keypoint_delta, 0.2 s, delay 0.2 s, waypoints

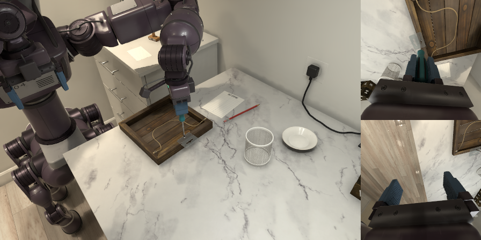R -363 334 519, 0 100 0, 81 0 59, 94. L -53 526 659, 0 100 -1, -21 1 98, 22. Camera 694, -7 66 75, 99 10 0

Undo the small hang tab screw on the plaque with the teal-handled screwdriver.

R500500500 L500500499520500476477501527
